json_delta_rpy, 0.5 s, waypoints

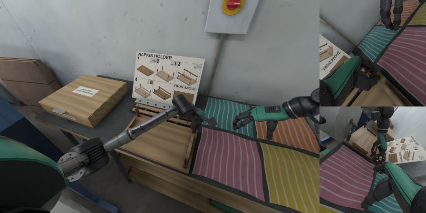R 533 -179 120, 1 0 -100, 9 100 0, 96, tips 15 -12 123, 21 106 124, 4 106 125, -13 107 122, -28 104 102. L 527 33 60, -2 -2 -100, -94 35 1, 10, tips 14 -35 124, 23 -60 125, 6 -60 125, -10 -43 56, -22 -42 51. Base. Head 22 38. Camera 115 32 548, 68 30 -67, 37 -93 -3

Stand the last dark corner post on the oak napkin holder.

{"right": {"position": {"x": 0.5, "y": 0.0, "z": -0.2}, "thumb": {"thumb_x": -0.1, "thumb_y": 0.1, "thumb_z": 0.0}, "index": {"index_x": 0.0, "index_y": -0.1, "index_z": 0.0}, "middle": {"middle_x": 0.0, "middle_y": -0.1, "middle_z": 0.0}, "ring": {"ring_x": 0.0, "ring_y": -0.1, "ring_z": 0.0}}, "left": {"position": {"x": 0.1, "y": 0.3, "z": -2.0}, "rotation": {"roll": 0.1, "pitch": 0.2, "yaw": 0.0}, "grip": 0.17, "thumb": {"thumb_x": 0.0, "thumb_y": 3.6, "thumb_z": 0.1}, "index": {"index_x": 0.3, "index_y": -3.9, "index_z": 0.3}, "middle": {"middle_x": 0.0, "middle_y": -3.7, "middle_z": 0.2}, "ring": {"ring_x": -0.4, "ring_y": 0.5, "ring_z": -0.2}, "little": {"little_x": 0.7, "little_y": 0.8, "little_z": 0.7}}, "base": {"forward": 0.1, "left": -0.2, "turn_left": 0.0}, "head": {"pan": 0.2, "tilt": -0.2}}
